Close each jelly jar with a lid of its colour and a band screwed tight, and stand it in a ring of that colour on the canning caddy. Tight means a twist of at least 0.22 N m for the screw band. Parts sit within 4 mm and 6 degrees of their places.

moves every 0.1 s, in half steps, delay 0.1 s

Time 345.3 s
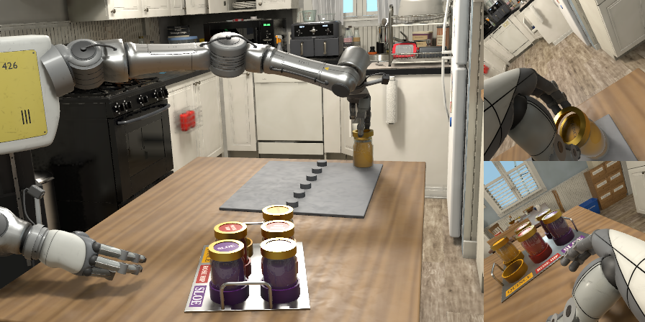C515 R436610503567547558566500425076t511505633i525597635m507597635r489543571e297587494 L582592669500600500473500404053t513484634i526415635m507415636r489453560e485530655

L494508502500526500500t501464491
L496504502500552500500t501464490m499520494
L496500504500578500500t501464490
L496502502498598500500t501464490
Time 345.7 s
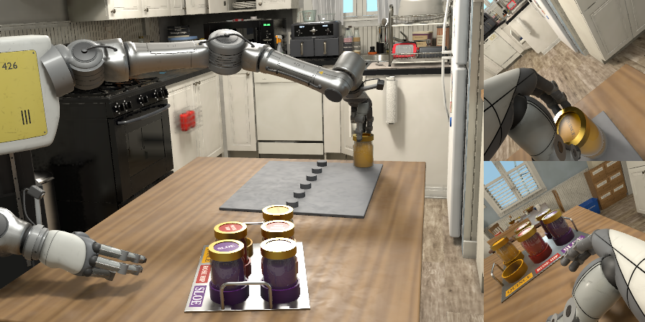C515 R436610503567547558566500425076t511505633i525597635m507597635r489543571e297587494 L582594669500600501449500414053t513484634i526416635m507416635r489453560e481523669

L494504502498608500500t501463490
L494504500498610500500t501463490m499520494
L496502500498594500500t501463490
L498502500498574498500t501463490
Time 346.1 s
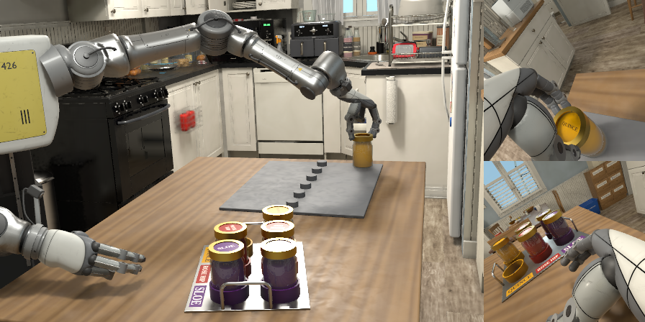C515 R436610503567547558566500425076t511505633i525597635m507597635r489543571e297587494 L581594669499600501403500474053t513484634i526416635m507416635r489453560e474512680

L498502500498544498500t501463490
Lt501463491
Lt501463490
Lt500463491
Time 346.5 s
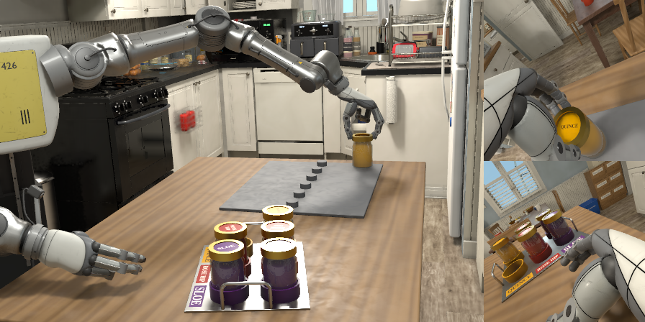C515 R436610503567547558566500425076t511505633i525597635m507597635r489543571e297587494 L582594669500600500400500501053t513485634i526416635m506416635r489453560e474512681

L498500500500502500500t500464491
L492484494t500464491
L483468483t500464492i499515498
L458460454500504500500t500464491
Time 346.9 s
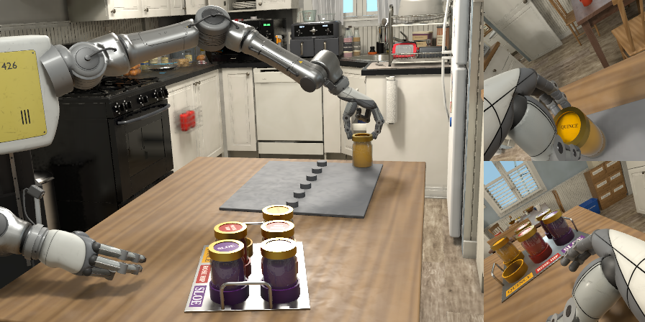C515 R436610503567547558566500425076t511505633i525597635m507597635r489543571e297587494 L581593668500600501400500501053t513485634i526416635m507416635r489453560e473509682

L429464427500508500500t500464492
L414472412498508500500t500465492i498514498m500519495
L414482408498508500500t499466492m500518495
L416490406498510500500t499467492i498513498e482476509
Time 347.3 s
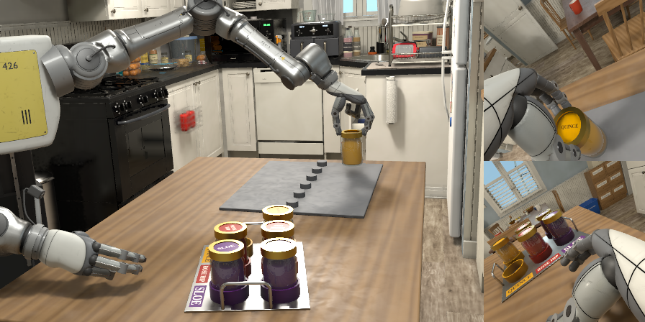C515 R436610503567547558566500425076t511505633i525597635m507597635r489543571e297587494 L567587652500600501400500506053t513485634i526416636m507416635r489453560e466496685

L418494408498510502500t499467492
L418492408498510502500t499467492
L416492408500510502500t499466492i498514498
L414494408500510502500t499466492
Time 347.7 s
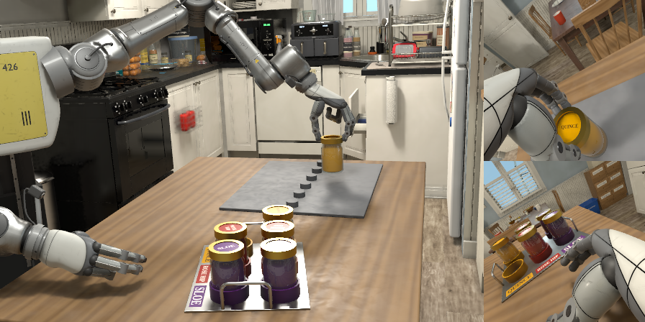C515 R436610503567547558566500425076t511505633i525597635m507597635r489543571e297587493 L548587630500600501401500514053t513485634i526416636m507416635r489453560e464493686

L416496406498510500500t499466492
L418496408498508500500t499466492
L416498408500508502500t499466492
L416498408500510502500t499466492
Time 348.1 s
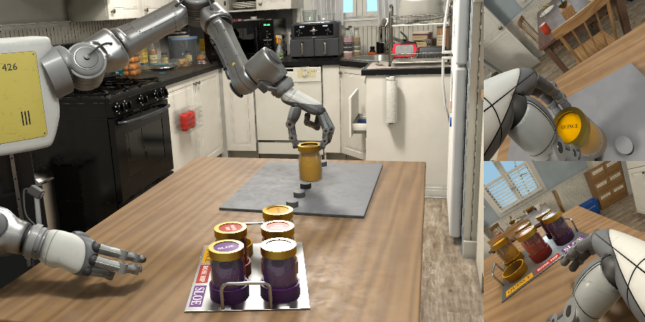C515 R436610503567547558566500425076t511505633i525597635m507597635r489543571e297587493 L533586612501600500402501519053t513485634i526416636m507416635r489453560e466495685

L416498408498510502500t499466492
L418498410498510502500t499466492
L418496408500510500500t499466492
L418498408500510500500t499466492
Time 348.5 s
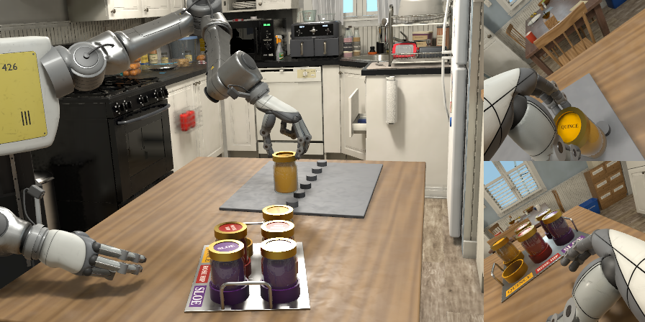C515 R436610503567547558566500425076t511505633i525597635m507597635r489543571e297587493 L515587592500600500404500526053t513485634i526416636m507416635r489453560e473506680

L416500408500510502500t499466492e545574442
L416500410500508502500t499466492e543572432
L416498408500508500500t499466492e542574420
L416500408500510500500t498466492e536576409
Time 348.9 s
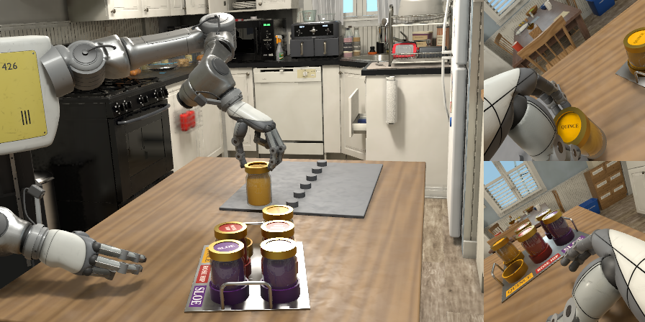C515 R436610503567547558566500425076t511505633i525597635m507597635r489543571e297587494 L498588571500600500405500533053t513485634i526416636m507416635r489453560e482521666

L418500408500510500500t498466492e528574399
L416502410500510500500t498466492e521570391
L416500408500510500500t498466492i499514498e513560384
L416500410500510500500t498466492e503552378
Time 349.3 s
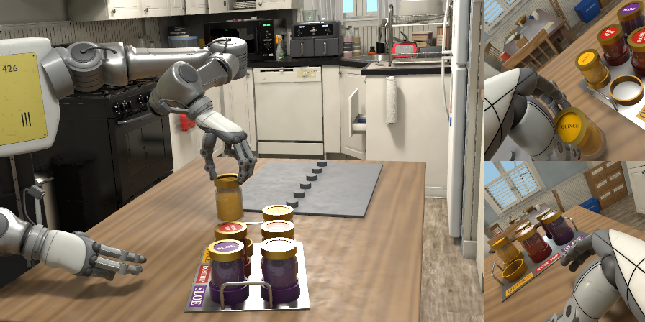C515 R436610503567547558566500425076t511505633i525597635m507597635r489543571e297587493 L481588551500600500408500539053t513485634i526416636m507416635r489453560e487536643

L416502410498510500500t498466492e495546380
L418502408498508502500t498466492e487542381
R500496502 L418502410500508502500t498467492e479534381
R511498513 L420504412500510500500t498467492e471530385
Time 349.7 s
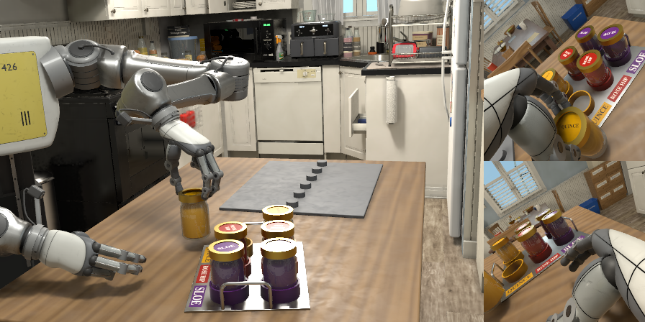C515 R436610503567547558566500425076t511505633i525597635m507597635r489543571e297587493 L463590531500600500411499545053t513485634i527416636m507416635r489453560e485545617

R525498527 L426506419498510500500t498467492e467526396
R536498538 L446516446t498467492e473524431
R544498540 L471522475498502500500t498467492e484518465
R542496540 L490520494t498467492
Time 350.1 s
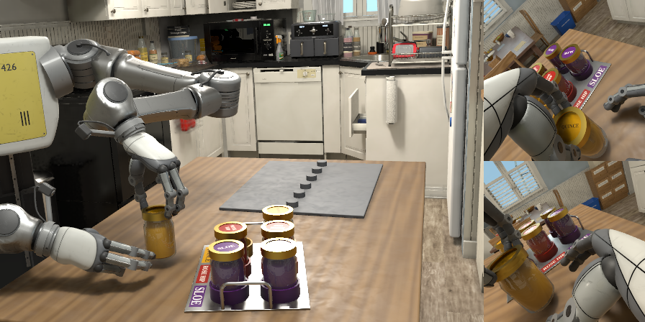C515 R442610509567547558566500425076t511505633i525597635m507597635r489543571e305591497 L450593516500600500413500550053t513485634i527416636m507416635r489453560e479550601

R534496536t500503500i500498500m500498500 L498510502t498467492
R521498521t501507500i500494500m500495500 Lt498467492i498513498
R508498508t502510500i500491500m500492500 L498498502t498467492
Rt502511500i500490500m500490500 Lt498467492
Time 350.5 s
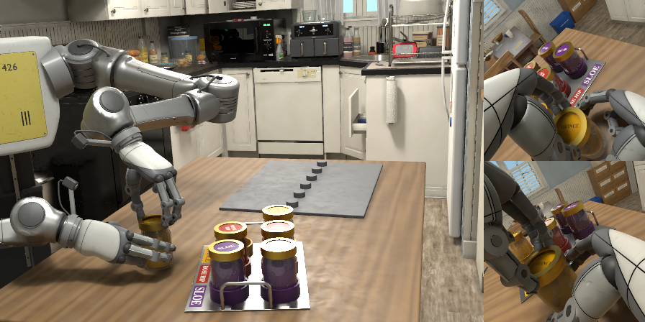C515 R449610515567547558566500425068t512509633i525593635m507594635r489543571e311593500 L450596516500600500413500550053t513485634i526416636m507416635r489453560e479551601

Rt502511500i500489500m500489500 Lt498467492
Rt500500501i500498500m500496500 Lt498467492i498514498
Rt501514499i500495500m500496499r500500498 Lt498467492
Rt502530494i499488498m500489497r500500497 Lt498466492
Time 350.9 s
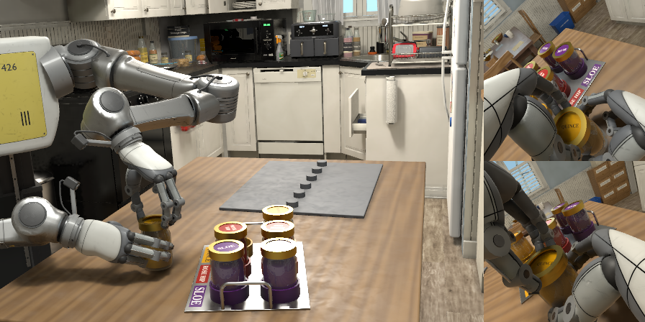C515 R449610515567547558566500425056t513514634i525586635m507586635r489543571e311593500 L450596515500600500413500550053t513485634i526416636m507416635r489453560e479551601

Rt504544487i498481496m500483495r500500497 Lt498467492
Rt504541488m499482495r500500497 Lt498467492
Rt504543486i498477495m499478494r500500497 L500496502t498467492
Rt504543486r500500497 Lt498467492
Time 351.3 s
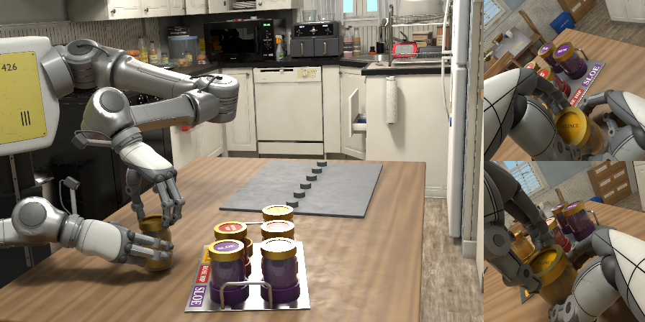C515 R449610515567547558566500425052t513517634i525585635m507586635r489543567e311593500 L450596515500600500413500550053t513485634i526416636m507416635r489453560e479551602

Rt504543486r500500497 L498498502t498466492
Rt504543486r500501497 Lt498467492
Rt504543486r500501497 Lt498467492
Rt504543486r500501497 L498498502500512500500t498481497i499508499m500511498
Rt504543486 L498498500500538500500t500498500i500501500m500501500
